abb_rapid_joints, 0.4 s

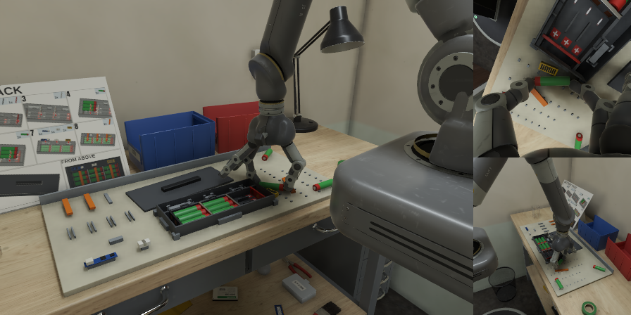R joints 8 33 1 124 -12 30 -36, 474 -65 39, -5 -2 -100, 91 42 -6, 62, tips 0 -44 176, 30 124 158, 0 42 178, -30 121 160. Torso joints 834. Base. Camera -79 515 436, 71 -59 -39, -64 -77 1
MoveAbsJ [8.4,33.1,0.6,124.1,-12.2,29.8,-36.0], vmax, fine, tool0;
g_MoveTo 62.4;
Set_thumb [0.0,-44.1,175.9];
Set_index [30.3,123.7,157.8];
Set_middle [0.0,41.6,178.3];
Set_ring [-30.3,121.0,160.4];
Set_torso [834.4];
Set_base [0.0,0.0,0.0];

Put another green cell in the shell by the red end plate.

MoveAbsJ [8.4,32.5,0.6,124.2,-12.3,30.4,-36.2], vmax, fine, tool0;
g_MoveTo 46.0;
Set_thumb [0.0,-37.8,174.6];
Set_index [30.3,111.4,168.0];
Set_middle [0.0,31.5,176.3];
Set_ring [-30.3,111.5,168.2];
Set_base [0.2,0.0,0.0];
